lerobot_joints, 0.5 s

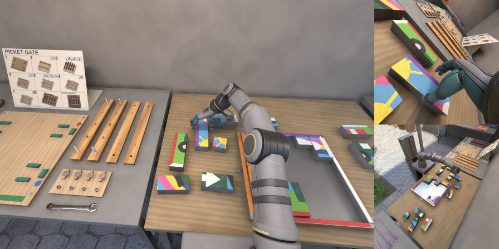R joints 5 62 17 46 23 72 -94, 598 132 66, 0 0 -100, -1 100 0, 69, tips 12 -1 105, 18 80 106, 4 81 105. Torso joints 495. Base. Camera 21 164 669, 70 5 -71, 7 -100 0
{"j1.pos": 4.5, "j2.pos": 62.2, "j3.pos": 17.4, "j4.pos": 45.8, "j5.pos": 22.7, "j6.pos": 72.3, "j7.pos": -94.0, "grip.pos": 86, "thumb_x.pos": 12.4, "thumb_y.pos": -1.4, "thumb_z.pos": 105.1, "index_x.pos": 18.1, "index_y.pos": 80.2, "index_z.pos": 105.7, "middle_x.pos": 3.6, "middle_y.pos": 80.6, "middle_z.pos": 105.4, "t1.pos": 495.2, "forward.pos": 0.0, "left.pos": 0.0, "turn_left.pos": 0.0}

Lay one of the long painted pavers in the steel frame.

{"j1.pos": 4.8, "j2.pos": 65.2, "j3.pos": 17.7, "j4.pos": 46.4, "j5.pos": 22.8, "j6.pos": 69.4, "j7.pos": -96.1, "grip.pos": 80, "thumb_x.pos": 12.4, "thumb_y.pos": 0.6, "thumb_z.pos": 105.1, "index_x.pos": 18.1, "index_y.pos": 77.2, "index_z.pos": 105.7, "middle_x.pos": 3.6, "middle_y.pos": 75.6, "middle_z.pos": 105.4, "t1.pos": 495.2, "forward.pos": 0.0, "left.pos": 0.0, "turn_left.pos": 0.0}
